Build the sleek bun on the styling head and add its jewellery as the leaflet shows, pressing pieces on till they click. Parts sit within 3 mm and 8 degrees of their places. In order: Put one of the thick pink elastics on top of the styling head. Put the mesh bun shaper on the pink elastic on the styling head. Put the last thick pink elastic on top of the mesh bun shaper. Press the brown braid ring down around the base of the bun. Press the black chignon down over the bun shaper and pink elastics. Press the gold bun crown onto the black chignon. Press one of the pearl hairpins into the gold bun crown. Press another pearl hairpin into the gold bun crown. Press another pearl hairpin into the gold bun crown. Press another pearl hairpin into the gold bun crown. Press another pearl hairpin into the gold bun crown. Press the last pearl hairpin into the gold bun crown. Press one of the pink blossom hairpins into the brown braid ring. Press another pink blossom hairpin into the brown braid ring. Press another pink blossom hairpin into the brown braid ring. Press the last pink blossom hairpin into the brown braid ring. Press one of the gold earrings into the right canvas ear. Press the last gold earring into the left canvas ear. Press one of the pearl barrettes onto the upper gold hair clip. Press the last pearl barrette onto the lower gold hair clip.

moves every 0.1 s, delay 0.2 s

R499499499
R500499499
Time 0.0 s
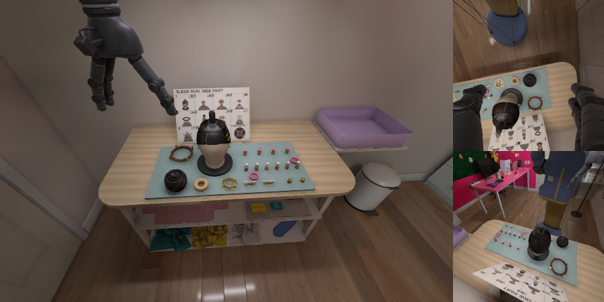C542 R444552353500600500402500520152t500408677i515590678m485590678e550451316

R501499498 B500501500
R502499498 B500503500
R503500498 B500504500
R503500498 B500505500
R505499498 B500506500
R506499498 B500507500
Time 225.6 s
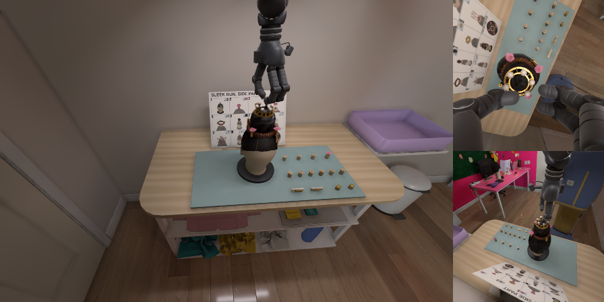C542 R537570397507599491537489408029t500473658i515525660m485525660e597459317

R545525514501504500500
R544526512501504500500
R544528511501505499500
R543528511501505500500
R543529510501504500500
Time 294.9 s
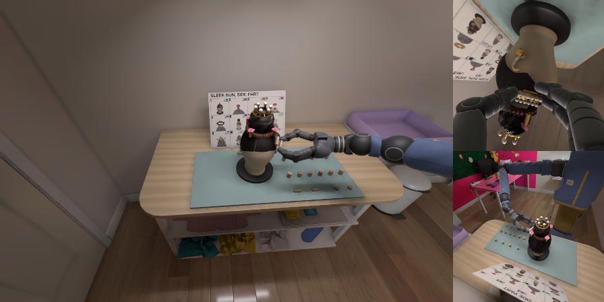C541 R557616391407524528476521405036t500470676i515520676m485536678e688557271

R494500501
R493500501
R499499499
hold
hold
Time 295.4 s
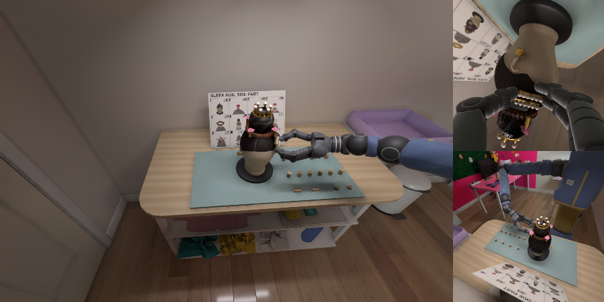C541 R555617392407524528476521405036t500470676i515520676m485536678e687558273

hold
hold
hold
Rt500513497i500497499m500480495
Rt500519494i500493497m500476493
Rt500520494i500492498m500475493
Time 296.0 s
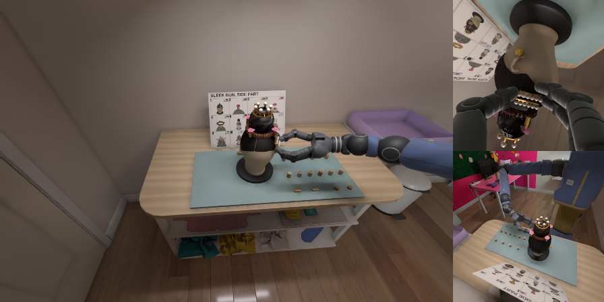C541 R555617392407524528476521405036t500470676i515520676m485536678e688558273

Rt500520494m500474493
hold
R497499500
R495500500
R494500500
R492501501
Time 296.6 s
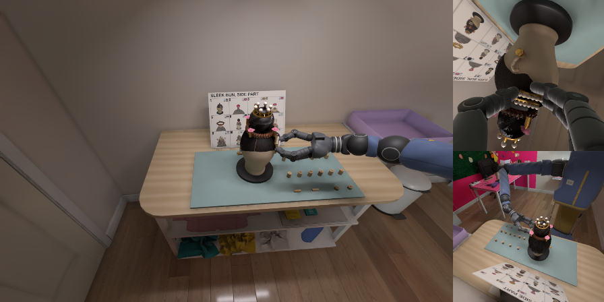C541 R555617392407524528476521405031t500471676i515512673m485536678e688558273

R491501501
R499499499
hold
hold
R498499499
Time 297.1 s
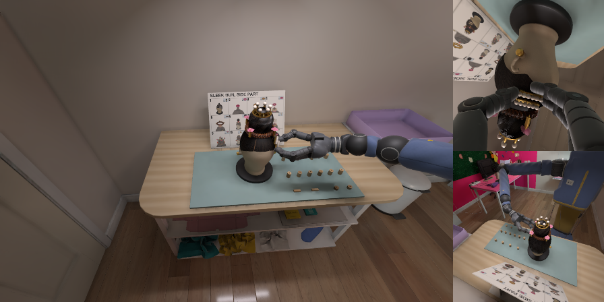C541 R555617392407524528476521405031t500471676i515512673m485537678e687558273

hold
hold
R499499499
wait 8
Rt500511497m500484497
Rt500501500m500498500
Rt500499500i500501500m500501500
Rt500498500i500503500m500502500
Rt500497500i500505501m500503500
Rt500493500i500513502m500506500
Rt500491499i500521503m500508499
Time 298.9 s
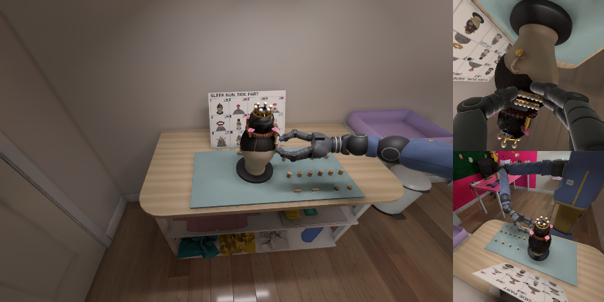C541 R556617392407524528476521405035t500469677i515513673m485539679e688558273

Rt500493500i500519503m500504499
Ri500514502m500499499
Ri500507502m500495500
Ri500504501m500495500
R498498498
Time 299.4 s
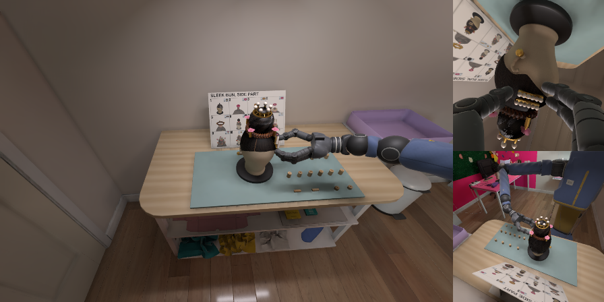C541 R555617392407524528476521405058t500459676i515535677m485545678e688558273

R497498496m500498500
R497499496
hold
hold
hold
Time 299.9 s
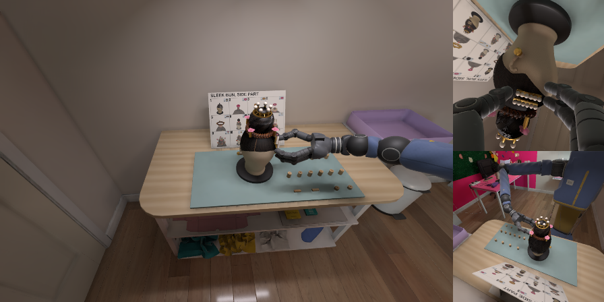C541 R555617391407524529476521405058t500459677i515539678m485540678e688558272

R506495496t500492500i500508500m500507500
R515492493t500485500i500516500m500515500
R526487490
R533483489
R538479488e510491468
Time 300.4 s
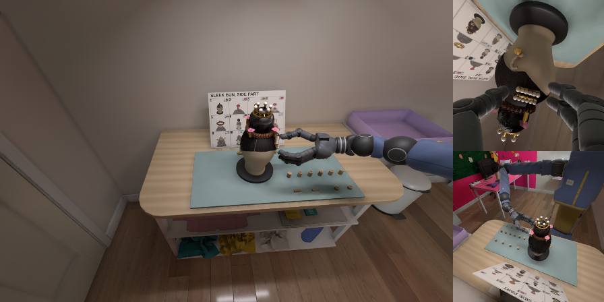C541 R559615389407524529476521405078t500449677i515549678m485549678e689558269

R539478487e509489468
R535479488e507492471
R530481489
R523486491
R518488494
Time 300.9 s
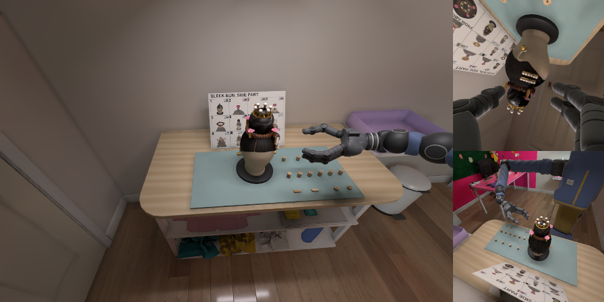C541 R579606384407524529476521405088t500444677i515554678m485554678e694554253

R509493496
R502497498
hold
hold
hold
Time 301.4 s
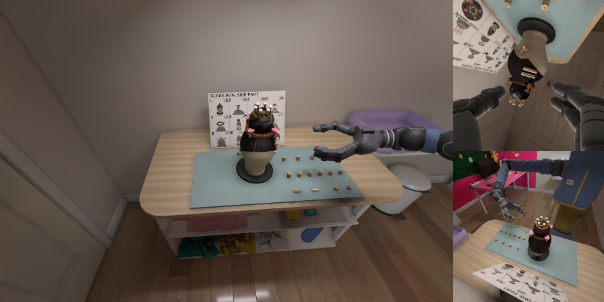C541 R585602381407524529476521405088t500444677i515554678m485554678e695553246

hold
hold
hold
hold
hold
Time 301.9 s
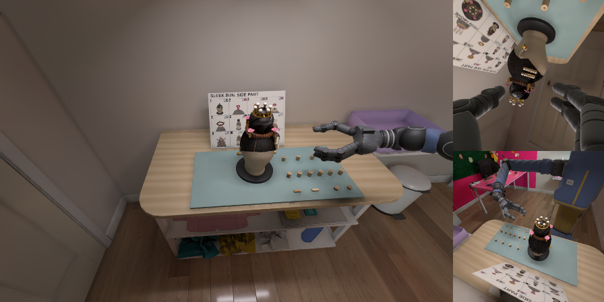C541 R585602381407524528476521405088t500444677i515554678m485554678e695553246

hold
hold
hold
hold
hold
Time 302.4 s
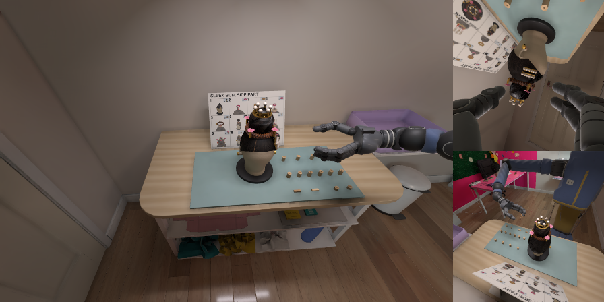C541 R585602381407524528476521405088t500444677i515554678m485554678e695553246

done
